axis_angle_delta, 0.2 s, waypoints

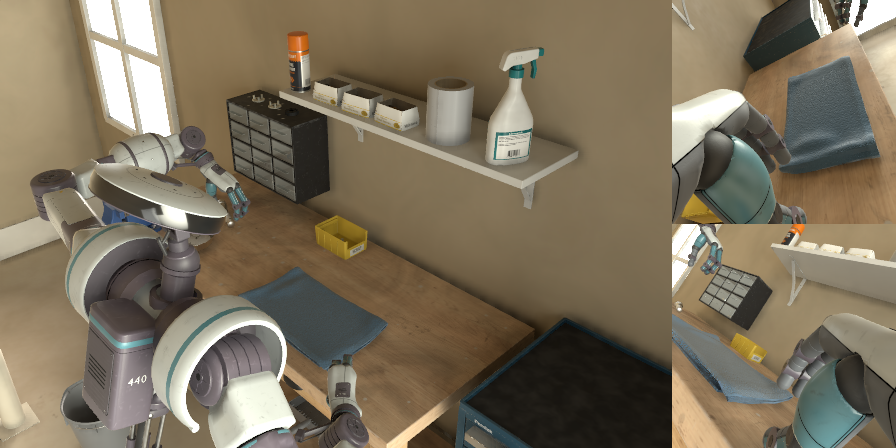R 413 -88 75, 50 49 -71, 52 49 70, 46, tips 22 26 153, 30 92 154, 6 93 154. L 561 600 235, 3 -8 -100, -34 94 -9, 50, tips 22 -23 153, 30 -93 154, 6 -94 155. Camera -391 -1008 1255, 57 65 -50, 74 -67 -3

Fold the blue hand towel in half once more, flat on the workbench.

right position: 0.7 0.7 0.2; rotation: -0.38 0.52 -0.76 3.4; thumb: 0.0 -0.1 0.0; index: 0.0 -0.1 0.0; middle: 0.0 -0.2 0.0
left position: 0.0 0.0 0.1; rotation: -0.95 0.29 0.12 0.1; gripper: 5.1; thumb: 0.0 0.0 0.0; index: 0.1 -0.1 0.0; middle: 0.0 0.0 0.0
